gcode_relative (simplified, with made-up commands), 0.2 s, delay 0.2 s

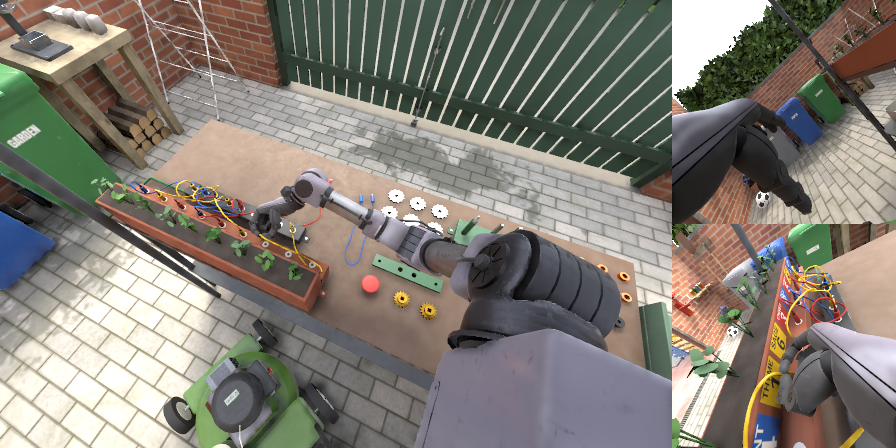R 536 -261 111, -9 86 -49, 96 -6 -28, 0, tips 14 40 108, 21 54 110, 5 43 68, -12 41 60, -27 39 55. L 416 322 138, 55 1 -83, -82 16 -54, 96, tips 15 12 123, 26 -105 124, 5 -106 125, -16 -106 122, -40 -102 103. Base. Head -63 60. Camera 190 -59 782, 23 -44 -87, -89 -45 0

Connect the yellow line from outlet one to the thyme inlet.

T1 M100 (middle) 0.0 1.0 -1.6
T1 M100 (ring) 0.1 0.5 -0.5
